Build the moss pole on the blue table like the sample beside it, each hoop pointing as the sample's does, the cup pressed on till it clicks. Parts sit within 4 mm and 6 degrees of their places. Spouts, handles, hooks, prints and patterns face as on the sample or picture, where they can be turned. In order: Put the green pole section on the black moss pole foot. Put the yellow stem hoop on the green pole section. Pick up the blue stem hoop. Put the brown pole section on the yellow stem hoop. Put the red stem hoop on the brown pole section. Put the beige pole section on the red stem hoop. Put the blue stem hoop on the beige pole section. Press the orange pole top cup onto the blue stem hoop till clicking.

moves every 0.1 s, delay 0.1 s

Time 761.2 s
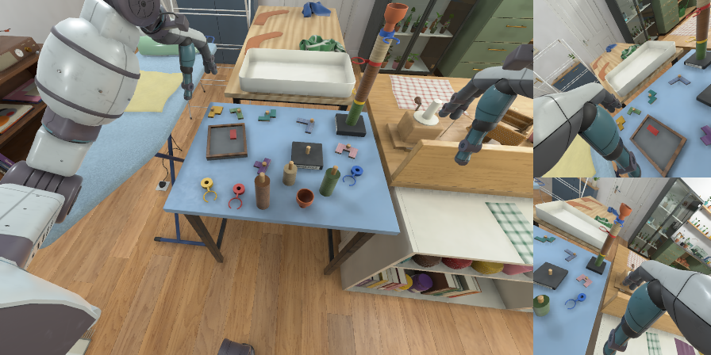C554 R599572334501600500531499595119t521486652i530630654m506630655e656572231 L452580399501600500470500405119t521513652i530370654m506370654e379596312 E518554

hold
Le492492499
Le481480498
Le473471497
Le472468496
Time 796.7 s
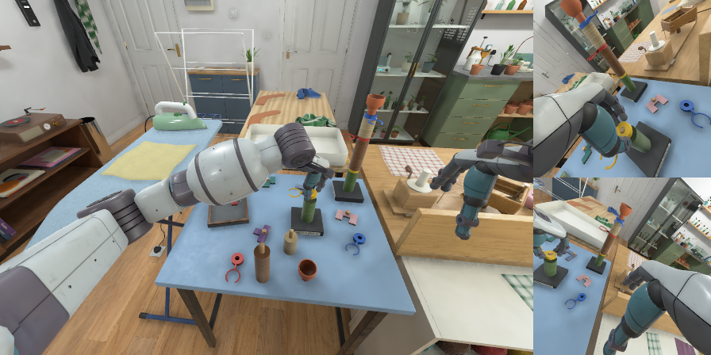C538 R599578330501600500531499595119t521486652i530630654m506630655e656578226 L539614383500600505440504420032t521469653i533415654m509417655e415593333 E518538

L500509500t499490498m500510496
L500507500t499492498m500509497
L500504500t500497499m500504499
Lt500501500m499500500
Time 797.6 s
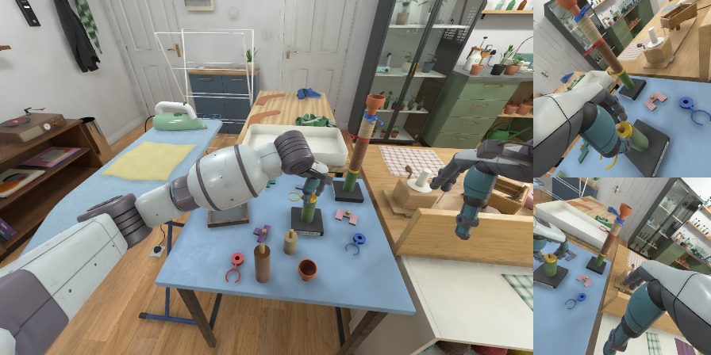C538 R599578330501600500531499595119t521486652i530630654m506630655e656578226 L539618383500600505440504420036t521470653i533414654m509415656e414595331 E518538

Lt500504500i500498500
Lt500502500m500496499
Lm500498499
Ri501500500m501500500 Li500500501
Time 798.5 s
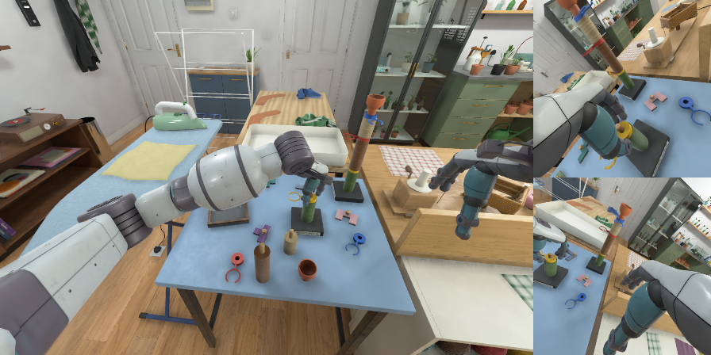C538 R599578330501600500531499595119t521486652i533629654m509630655e656578226 L539618383500600505440504420042t521474653i533411655m509411655e414595331 E518538

hold
R498503502500503500500i501497501m500499500 L500494500497500500500
R495508505500507501500t500504501i501493501m500496500 L499486501495500500500t500504500i500496500m500496500
R489516512499512501500t500507501i500490501m500492500e492508520 L498472504t500507500i500493500m500493500e503483510
R484524517499516500500t500510501i500490500m500490500e492500526 L495462507t500507500i500493500m500493500
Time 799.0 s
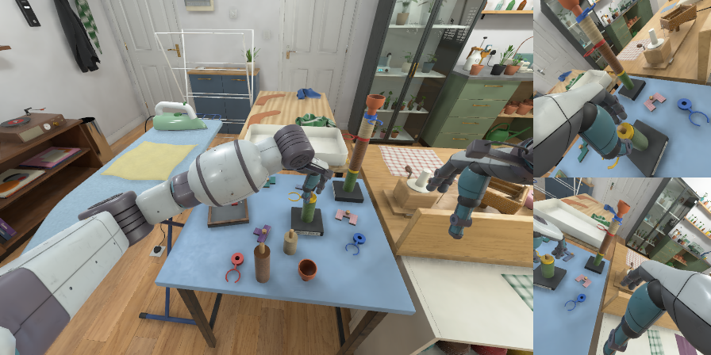C538 R598580332500600500537500593117t521489653i534624655m509628654e655579228 L539614383500600500440500420046t521475653i533409655m509409655e415594332 E518538

R480531521500518499500t500510501i500490500m500490500e493491530 L487456512m500495500
R479534523500519499500t500510500i500490500m500490500e494484531 L478456516m500498500
R479539524500519500500t500511500i500490500m500489500e492484533 L470459520
R480540524500519500500t500510500i500490500m500489500e490483534 L466461522499499500500
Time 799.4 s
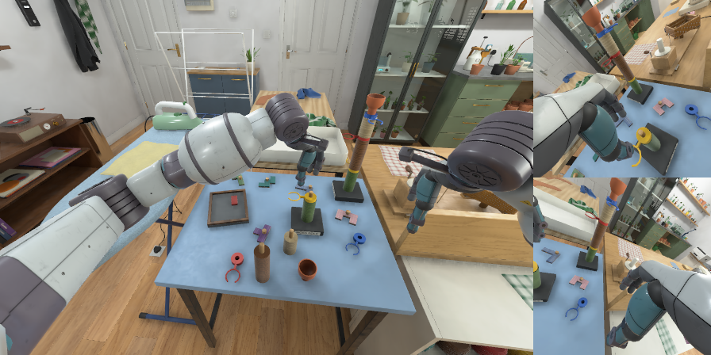C538 R591593340500600499560501580090t522502654i534610655m509615654e652577239 L533597388500600500440500420057t521481653i533404655m509403655e413585336 E518538

R482544524500519500500t500510500i500489500m500489500e488485535 L462467523
R484545525500519500500t500510500i500489500m500489500e485485537 L460468524
R487547524500519499500t500510500i500495500m500489500e483485537 L459470524
R490547524501519499500t500509500i500496500m500495500e482484536 L459470524
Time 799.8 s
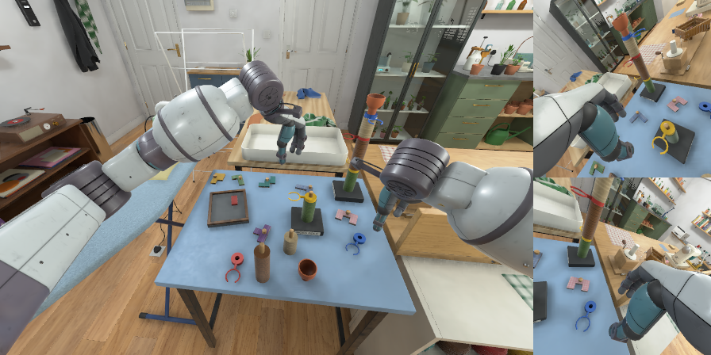C538 R584613351500600499581501559061t522516653i534596655m509598655e645569258 L515582398500600499440499420057t521481653i533403655m509403655e403575336 E518538

R493548523501520500500t500507500i500496500m500495500e481484535 L459471524501499500500
R496549522500519500500t500502500m500496500e479486534 L460472523
R499545519500518500500t500499500i500499500m500499500e479488531 L462473522
R501538516500517500500t500504499i500497499m500497499e480497525 L466476520
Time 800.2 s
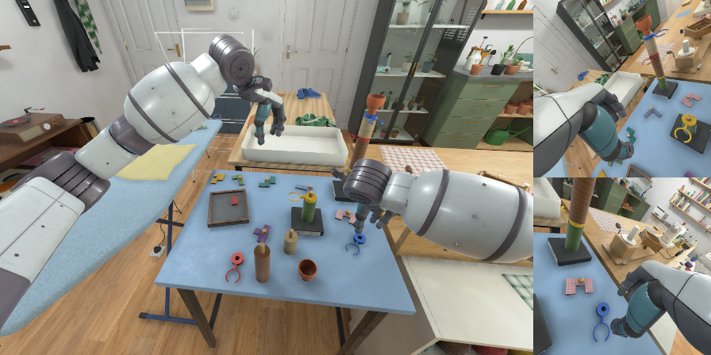C538 R582631359500600499592500538052t522521654i533593655m509593655e639564268 L501572406500600500441500420057t521481653i533403655m509403655e396570335 E518538

R502527511500514500500t500501500i500500499m500499500e485505516 L475484515
R502516506500512500500t500502500i500499500e488506511 L484488510
R501507502500519500500i500501500e486496516
R500502501500531500500e480483525 L498497501
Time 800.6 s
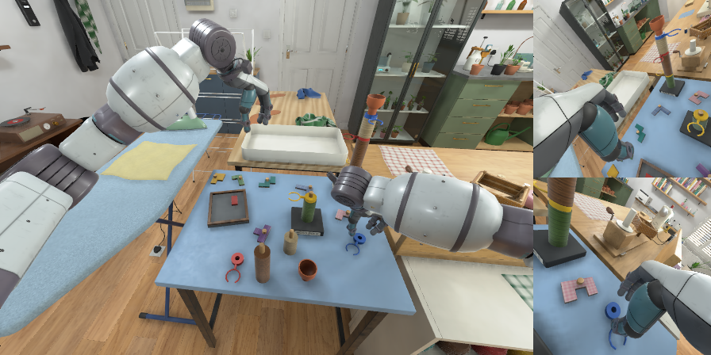C538 R583641363500600499598501518049t522523653i534592654m509592654e632565276 L492565412500600500441500420057t521481653i533403655m509403655e392566334 E518538

R499500501500542499500e472470534 L500501500
R499500501499548499500e468463536
R499499501499545499500e470464531
R500498500499536499500e476471523
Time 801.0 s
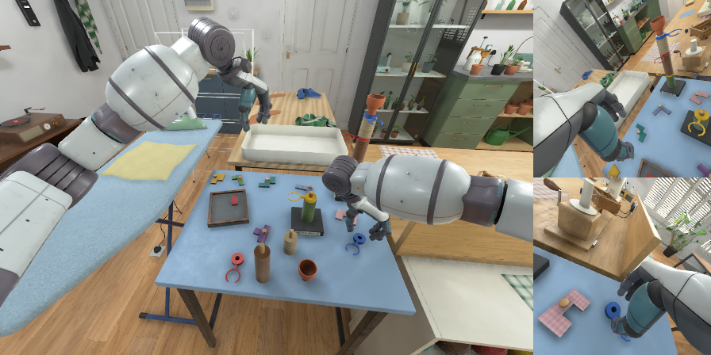C538 R583641363500600501592500461049t522523653i533592654m509592654e623555287 L492565412500600500441500420057t521481653i533403655m509403655e392565334 E518538

R500498499499521500500e486482513
hold
hold
R500500500499500500500
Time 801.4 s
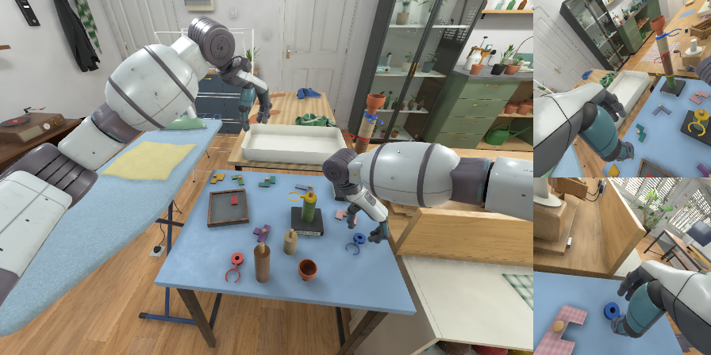C538 R583640363500600500579500438049t522523653i533592654m509592654e617546293 L492565412500600500441500420057t521481653i533403655m509403655e392565334 E518538

hold
hold
R501505500i500501500e499498500
R503511500t500505499i500499500m500498499e497497502
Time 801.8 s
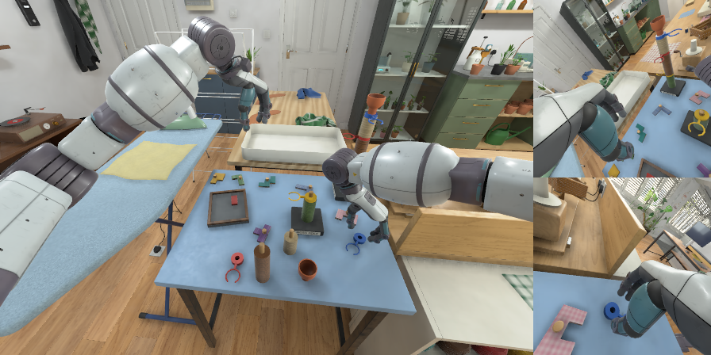C538 R583641363500600500579500438049t522523653i533592654m509592654e616547294 L492565412500600500441500420057t521481653i533403655m509403655e392565334 E518538

R503518501t500502500i500500501m500499500e494497504
R502521501t500502500e494503504
R501519501t500507499i500497499m500497499e496506502
R501514500t500501500i500497500m500498500
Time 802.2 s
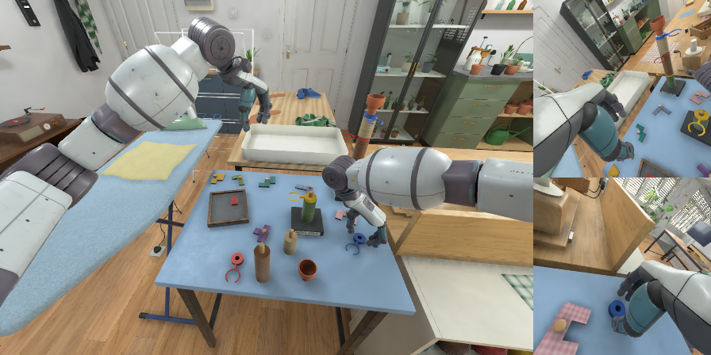C538 R584648364500600499579500438046t522526653i533592655m509591654e614547295 L492565412500600500441500420057t521481653i533403655m509403655e392565334 E518538

R500507500t500503500i500495500m500496500
R500504500t500502501m500497501
Ri500495500m500496500
Rt500504500i500494500m500496500
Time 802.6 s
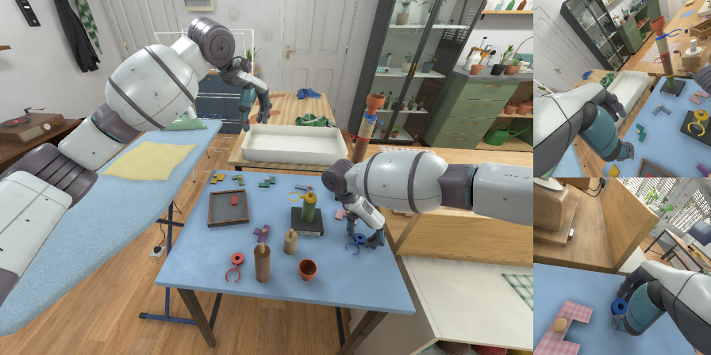C538 R584650364500600500579500438038t522530653i534588655m509587654e614548296 L492565412500600500441500420057t521481653i533403655m509403655e392565335 E518538

Rt500504500i500494500m500495500
Rt500505500i500494500
Rt500501500i500493500m501495500
Rt500504499i500497499m500499500
Rt500511497i499495498m500497498
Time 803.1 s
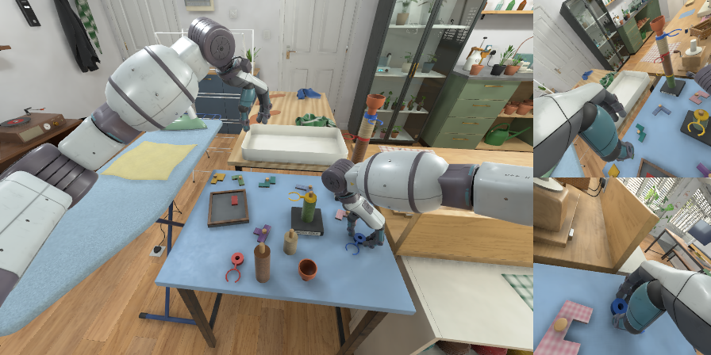C538 R584650364501600500579500438032t522530654i534583655m509581655e614548296 L492565412500600500441500420057t521481653i533403655m509403655e392565335 E518538

R500501500t501518496i499493498m500495498 L500502498t500496500i500504500m500504500
R500495499t501518496i499492498m500494498 L500504493500502500500t500492500i500508500m500507500
R500482500500499500500i499491498m500493498 L501509483499505500500t500489500i500510500m500510500
R500465501500498500500t501511497i499493498m500495498 L502514471500508500500t500488500i500511500m500511500
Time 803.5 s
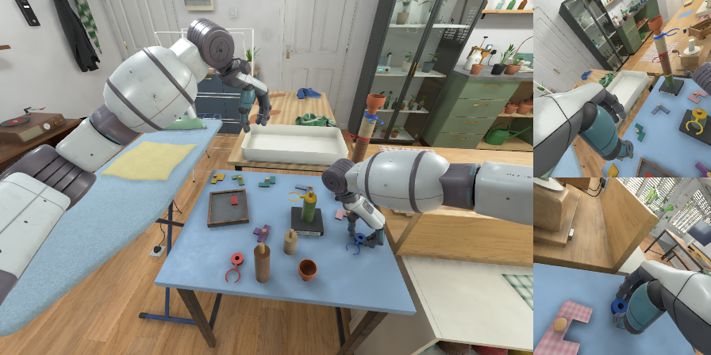C538 R584647363500600500579500439030t521533653i534584655m509582654e614547295 L492567409500600500438500421043t522474653i533411655m509410655e390566333 E518538

R501452502500496500500e507470496 L502519461500510500500t500491500i500506500m500505500
R502446502500495500500e503454497 L502523454500512500500t500497500i500505500m500505500
R504444504500493500500t501512498e502451496 L503525451499513500500m500501500
R507443505499492500500t501513498e504457493 L504526450499513500500t500496499i500504499m500504499
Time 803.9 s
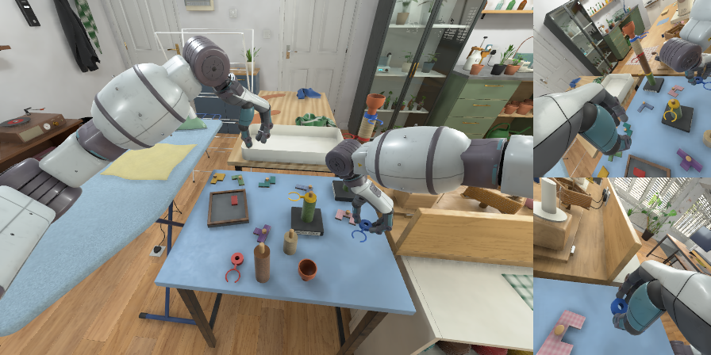C538 R584630364500600501582500443030t521532653i534583655m509581654e616536294 L493574394500600501428500430029t522466654i533418655m509417655e384570328 E518538

R512447505499491500500t502515497i499492498m499495498e508466489 L505527451498513500500t500499500i500501500m500502500
R518447507500490500500t502516496m499494498e511466486 L506526451498513500500t500497499i500502499m500502499
R525450509500489500500t502517496i499491498m499493498e506457485 L505525451499513500500t500501500i500499500m500501500
R532457510499487500500t502515496i499492498m500494498e507460483 L504527449499512500500
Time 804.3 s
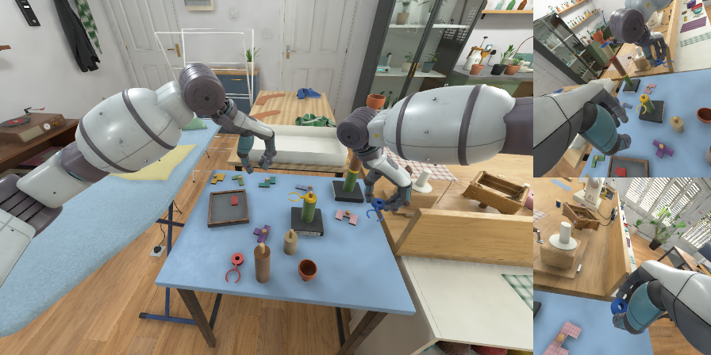C538 R591606367500600500590500456029t522533653i534583655m508581654e620516288 L495586372499600501416500446024t522464653i533421654m509419654e374576320 E518538

R539462512500487500500t502513497m500495498e512470480 L504525450499512499500
R545470513500487500500t501512498i499493499m500496499e516483480 L505525451499512499500
R550478514500487500500t501513497m500495498 L505526451499512500500
R552482516500487500500t501515496i499492498 L506525451499512500500
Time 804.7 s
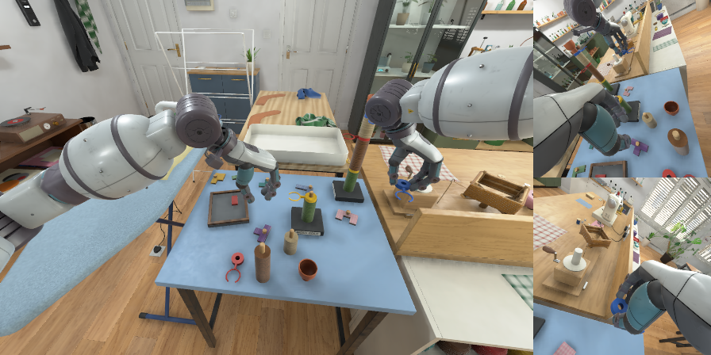C538 R606593371500600499596500472030t522532653i534583655m509581654e624507282 L496595355500600501409500459025t522465653i533419654m509420654e370578314 E518538

R551487515501488500500t501517496i499490498m500493498e519504483 L504524452498511500500
R547491514501489499500 L503522456498511500500
R539494512501490499500 L503518466499510500500
R526497508501492499500 L502513477499508500500
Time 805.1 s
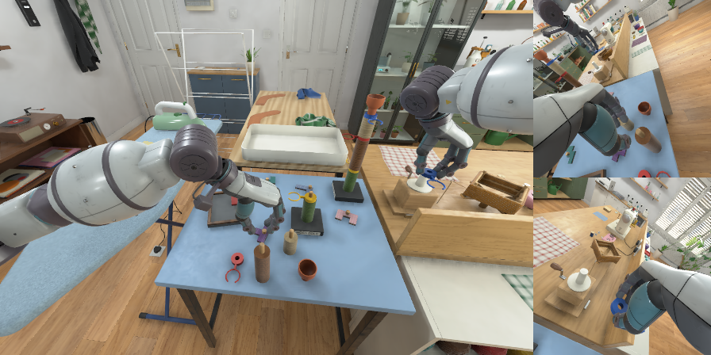C538 R626588377500600499599500488029t522533653i534583655m509581654e631508275 L498605336500600500404500473025t522465653i533419654m509420654e365581309 E518538

R514500505501495500500 L501506488499505500500
hold
Rt501511497i499493498m500496498
hold
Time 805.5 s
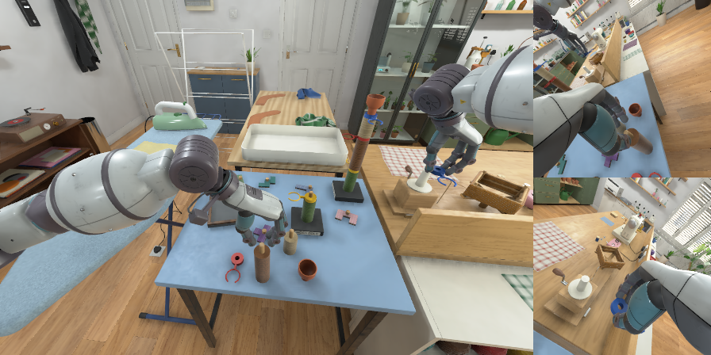C538 R631588379500600499600500494029t522533653i534583655m509581654e633508273 L498607332499600500402499479025t522465653i533419654m509420654e365583308 E518538

hold
L500506501t500499500i500501500m500501500
L500512501i501500500m500501500
L500519501t500495499i500502499m500502499
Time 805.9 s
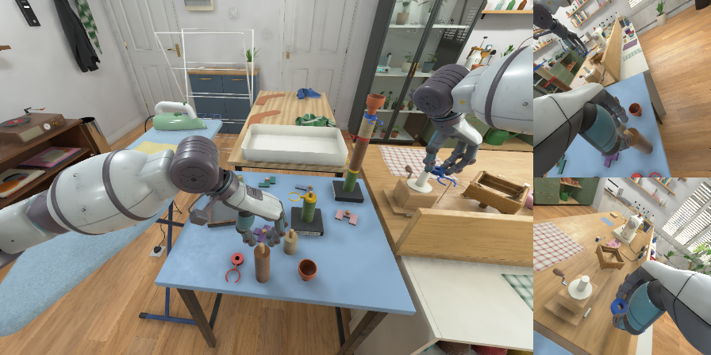C538 R631588379500600500600500494030t522532653i534583655m509581654e633508273 L498609332499600500402499479024t522464653i533420654m509420654e364583307 E518538

L500522501t500498500i500502500m500501500
L499521500t500498500i500501500
L500515500t500502501i500499501
L500508500t500498500i500502500m500503500
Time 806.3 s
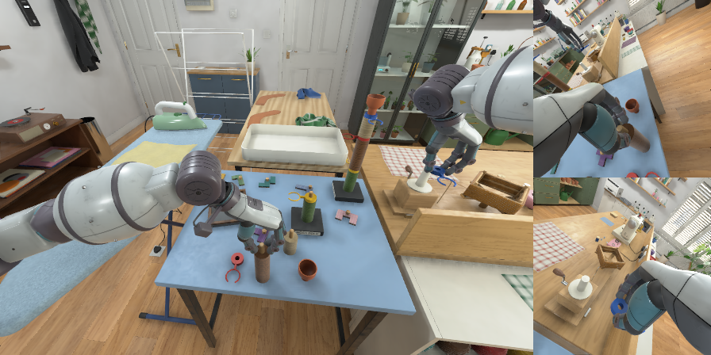C538 R631588379500600500600500494030t522532653i534583655m509581654e633508273 L498616332499600499402499479020t522462653i534421654m509421654e364585305 E518538

L500504500t500496500i500504500m500504500
Li500505500
R500500500 L499502500500500500500t500501500i500504500m500503501
Li500499500m500503501
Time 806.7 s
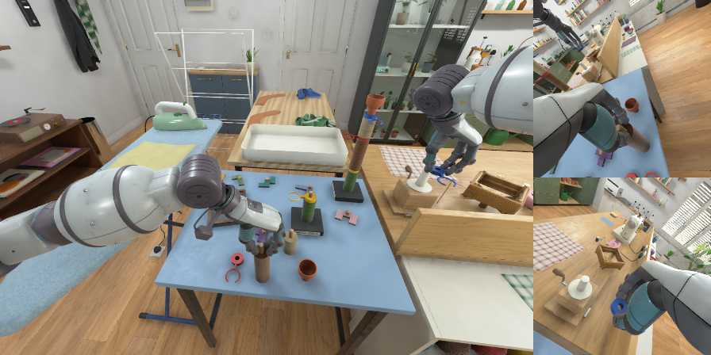C538 R631588379500600500600500494030t522532653i534583655m509581654e633508273 L498617332500600500402500479014t522460653i534424655m509426654e363586305 E518538

Rt502512498 L500502500i500499500m500503501
Lm500503501
Lm500503501
Lm500504501
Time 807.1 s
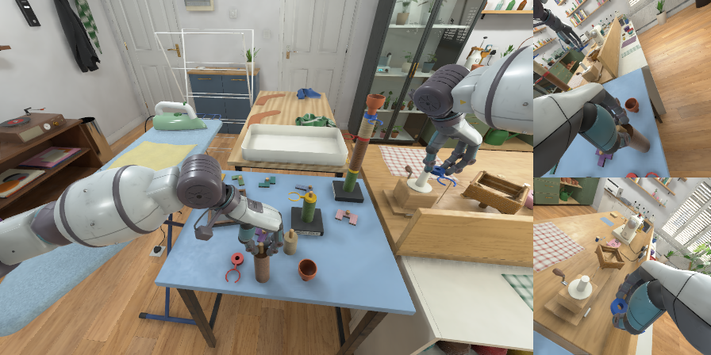C538 R631588379500600500600500494030t522532653i534583655m509581654e633508273 L498617332500600500402500479014t522461653i534423655m509431654e364586305 E518538

L499499500m500504501
L499493500t500498500i500502499m500499500
L502482504t500494499i499504499m500499499
L507469511500499500500t500491498i499506499m500502498
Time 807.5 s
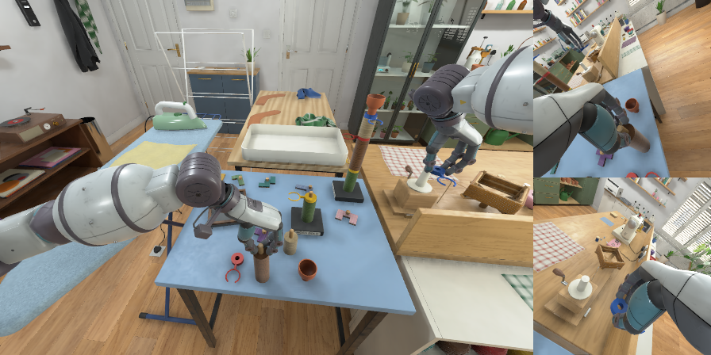C538 R631588379500600500600500494030t522532653i534583655m509581654e633508273 L498616332500600500402500479012t522461653i534424654m509433654e364586305 E518538

L513460518500498500500t500492498
L518457523500497500500t500502501i501499501m500499501
L520456527500497500500t500501502i501501501m500501502e531491532
L522457529500497500500t500500502i501503501e534489533
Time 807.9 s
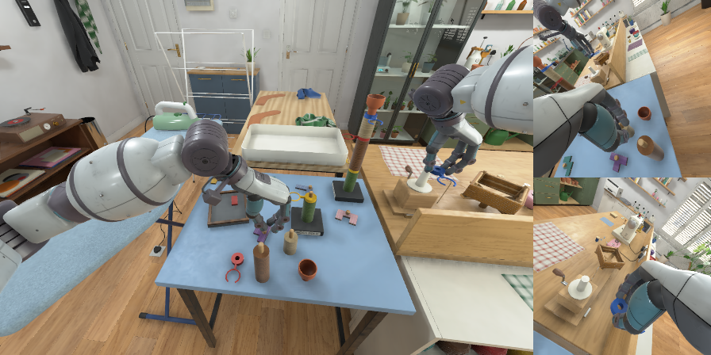C538 R631588379500600500600500494030t522532653i534583655m509581654e633508273 L504600340500600500403500476005t522456652i533428654m509434654e371584313 E518538

L524459531500497500500t500496500i500506500e536488532
L526462532500497500500t500494500i500506500
L528466534501497500500t500494500
L530471536501496500500
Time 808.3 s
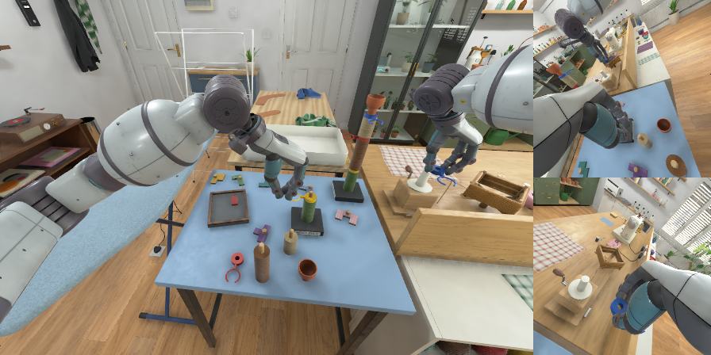C538 R631587379500600500600500494030t522532653i534583655m509581654e633508273 L515581354500600499404500472000t522451653i534434655m509436655e390578329 E518538

L532476539501496500500t500497499i499503499m500501499
L533481541501496500500t500497499i499503499
L533487542501496500500t500495498i499504499m500502499
L533494543501496500500t500498499i500502499m500501499
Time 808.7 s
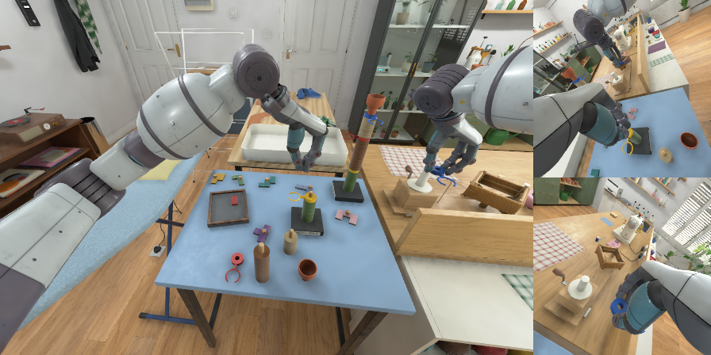C538 R631588379500600500600500494030t522532653i534583655m509581654e633508273 L526574368500600499405499468000t522450653i534436655m509436654e402575336 E518538

L531500539501496500500i500501499
L525505533t500498499
L516508522501498499500e515498504
L507508511
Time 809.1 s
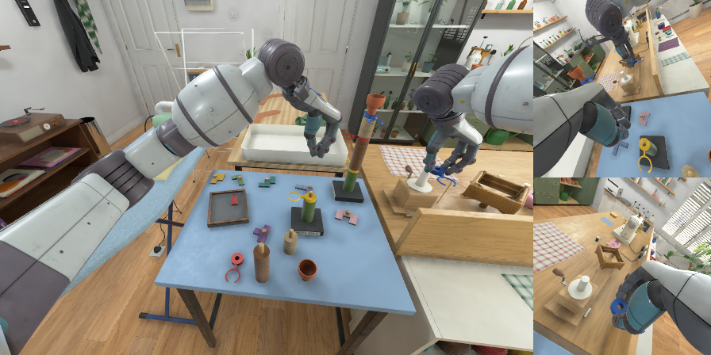C538 R631588379500600500600500494030t522532653i534583655m509581654e633508273 L538573382499600499407499464000t522450653i534436654m509436654e417573342 E518538

L501506503
L499505500501499500500
L500503500
hold
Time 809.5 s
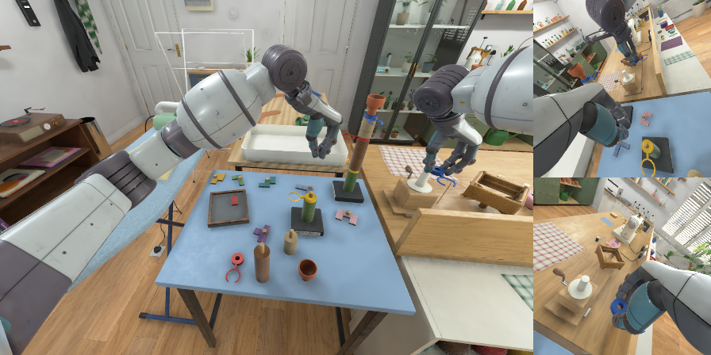C538 R631588379500600500600500494030t522532653i534583655m509581654e633508273 L539576384500600499407499462000t522450653i534436654m509436654e419573342 E518538

hold
hold
hold
L496503495t500499500i499500500m500499500
L491507489500501500500t500505501i501493501m500493501
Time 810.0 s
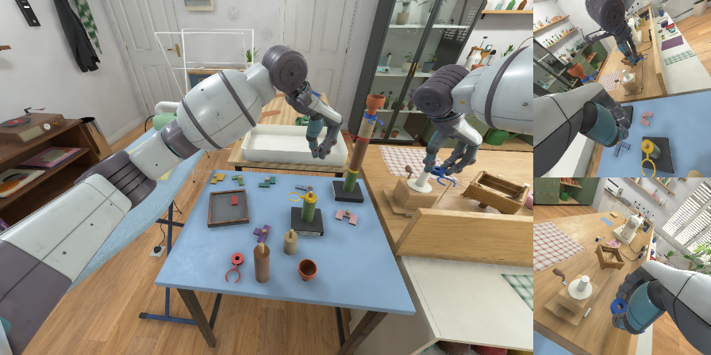C538 R631588379500600500600500494030t522532653i534583655m509581654e633508273 L539576384500600500407499462000t522450653i534436654m509436654e418574342 E518538

L482513479t500513501i502487501m500489501
L475517471500502500500t500515500i500485500m500485500
L470521464500503500500
L468522460499504500500
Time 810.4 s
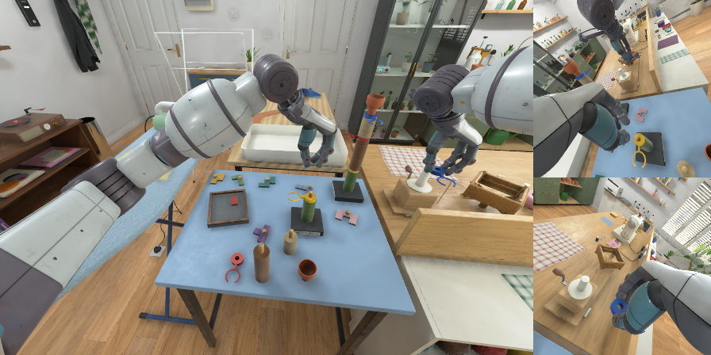C538 R631588379500600500600500494030t522532653i534583655m509581654e633508273 L533581376500600500407500463015t522460654i535424655m509425655e410577338 E518538

L467524458499504500500
L468524458499504500500
L468524458499504500500e456506474
L468524458499504500500
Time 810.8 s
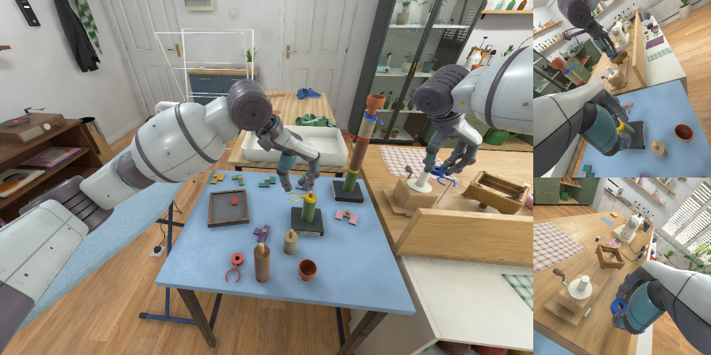C538 R631588379500600500600500494030t522532653i534583655m509581654e633508273 L518591358500600501405500469025t522465653i534419655m509419654e389583326 E518538

L468525458499505500500
L468525458499505500500
L470523461499505501500
L473521465499504501500
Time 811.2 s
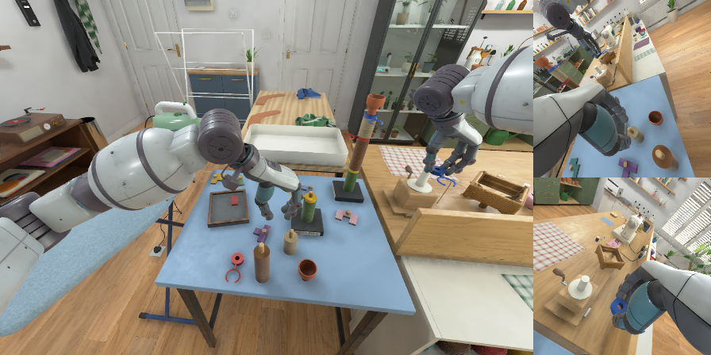C538 R631588379500600500600500494030t522532653i534583655m509581654e633508273 L507600344500600501403501474025t522465653i534419655m509419654e376584317 E518538

L481515475498503500500
L488510484498502500500
L494505493
hold
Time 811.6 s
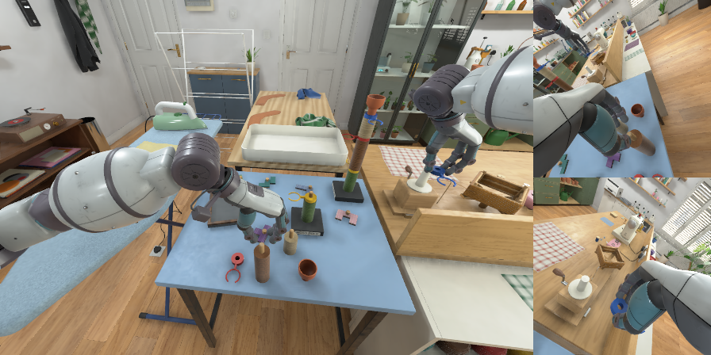C538 R631588379500600500600500494030t522532653i534583655m509581654e633508273 L498607332500600500402500479025t522465653i534419655m509419654e364582308 E518538

hold
hold
hold
L500505500
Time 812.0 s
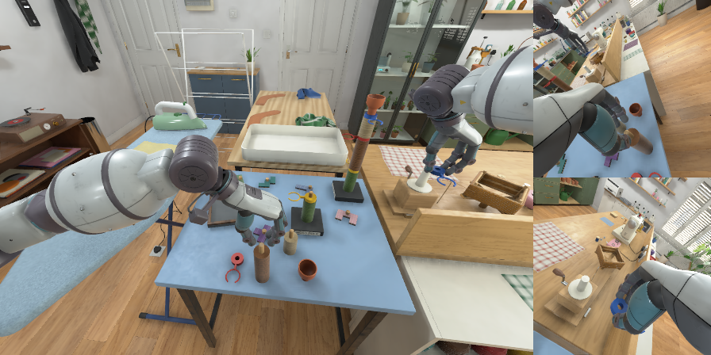C538 R631588379500600500600500494030t522532653i534583655m509581654e633508273 L498607332500600499402500479025t522465653i534419655m509419654e364582307 E518538

L500511500t500497500i500502500m500501500
Rm500497499 L499519500t500499500i500501500
L499522501t500499500
L499520500t500496499i500502499m500502499
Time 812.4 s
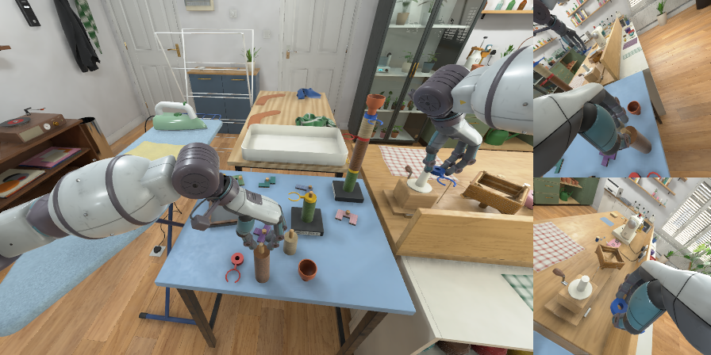C538 R631588379500600500600500494030t522532653i534583655m509581654e633508273 L498614332500600499402499479023t522464653i534420655m509420654e363584305 E518538

L500514500t500498500i500503500m500502500
L500508500t500497500i500504500m500504500
L501504500t500498501m500503501
L500502500t500497500i500504500m500504500
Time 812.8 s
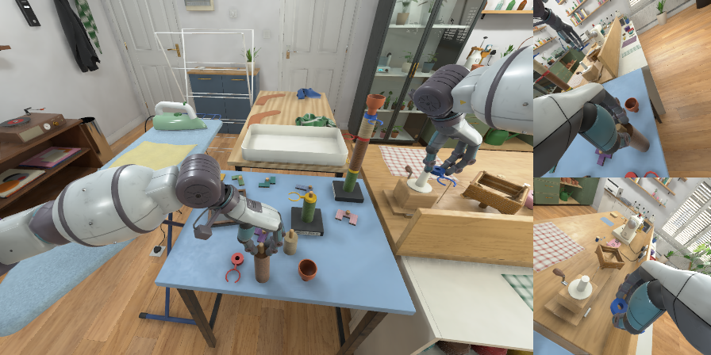C538 R631588379500600500600500494030t522532653i534583655m509581654e633508273 L498617332500600499402500479016t522460653i534424654m509424654e363586304 E518538

Lt500497500i500504500m500504500
Lt500501500i500504500m500504500
Li500505500m500504500
Li500505500m500504500
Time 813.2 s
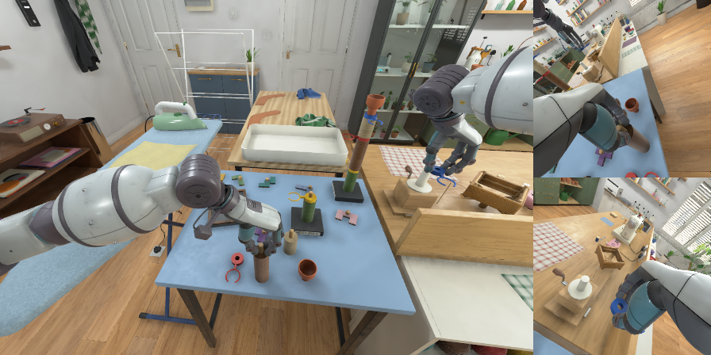C538 R631588379500600500600500494030t522532653i534583655m509581654e633508273 L498617332500600499402500479012t522461653i534428655m509428654e363586304 E518538

Li500506500m500504500
Li500506500m500504500
L499499500i500505500m500504500
L500493500t500496499i499502499m500500499
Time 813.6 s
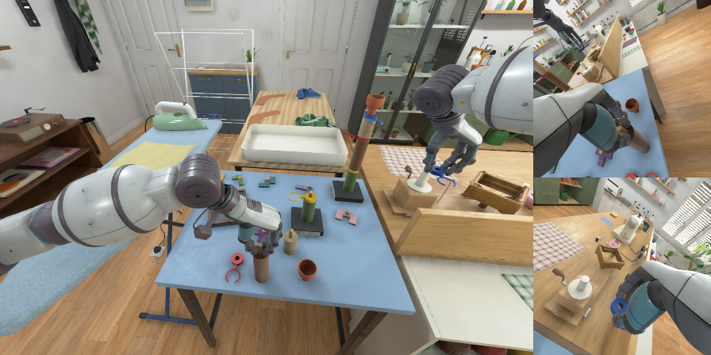C538 R631588379500600500600500494030t522532653i534583655m509581654e633508273 L498617332500600499402500479008t522462653i534434655m509433654e363585304 E518538

L503482505t500491498i499503498m500502499
L508469512t500489498i499503498m500503499
L512460519500499500500i499504498m500504498e519492524
L517456525e525492529
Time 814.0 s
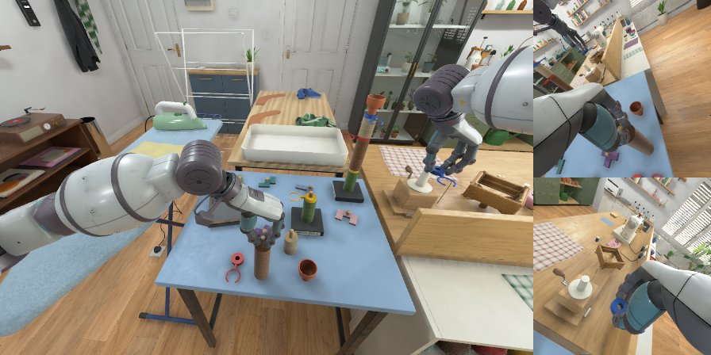C538 R631587379500600500600500494030t522532653i534583655m509581654e633508273 L501606336500600499402500478003t522457653i534435654m509433654e368584310 E518538

L519457530501498500500i499504499m499505498e530491531
L521458532500498500500
L522460532500497500500
L523461533500497500500
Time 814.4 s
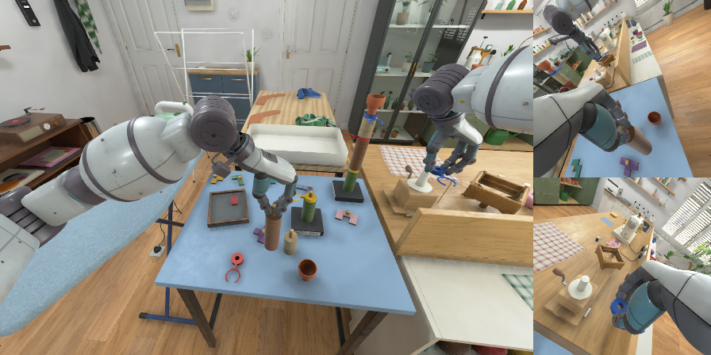C538 R631587379500600500600500494030t522532653i534583655m509581654e633508273 L509589348500600499403500476003t522457653i533435654m508434654e381580322 E518538

L525464535501496500500
L528467537501496500500
L531473538501496500500
L534480540501496500500
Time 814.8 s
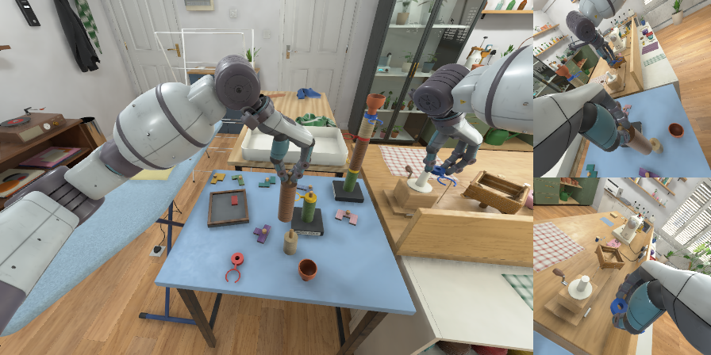C538 R631587379500600500600500494030t522532653i534583655m509581654e633508273 L518576361500600499404500471003t522458653i533435654m508434654e393576331 E518538

L536487541501495500500
L537494540501495500500e540491517
L534501536501496500500e535492513
L528505529502497500500
